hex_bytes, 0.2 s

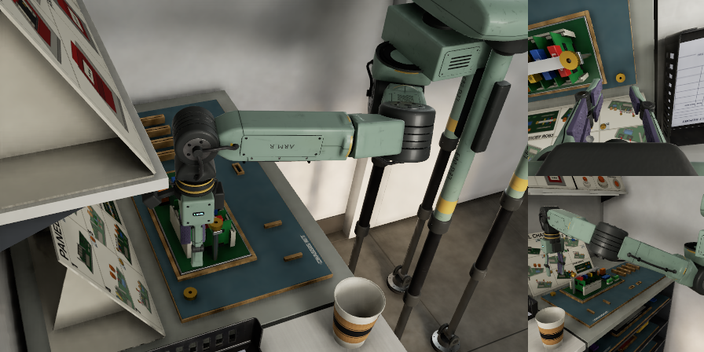R -61 794 738, 0 100 0, 22 0 -98, 45. Base. Camera 932, 5 64 76, 100 -8 0

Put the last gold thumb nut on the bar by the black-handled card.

7B685C9918027FD651A06800800800
